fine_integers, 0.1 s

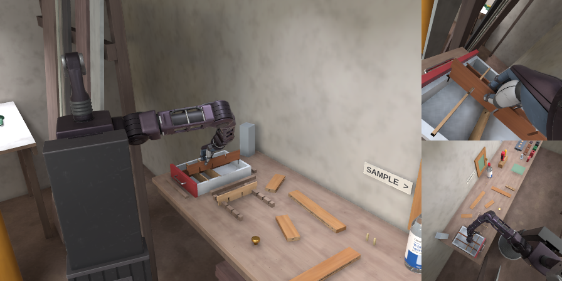R 335 -489 962, 3 14 -99, 93 35 8, 0, tips 14 36 104, 19 49 106, 3 47 105, -8 32 49, -18 34 44. Base. Camera -1212 -49 1796, 87 -27 -41, -31 -95 -5
33500,-48906,96211,-17543,-25345,-2112,0,1444,3637,10383,1914,4891,10588,286,4683,10515,-795,3173,4916,-1797,3427,4389,0,0,0

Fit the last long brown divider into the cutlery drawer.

33531,-48849,95854,-17354,-25567,-2161,33,1717,6436,8799,1721,3501,10032,430,3326,9733,-796,3166,4911,-1776,3433,4382,-17,-22,-3
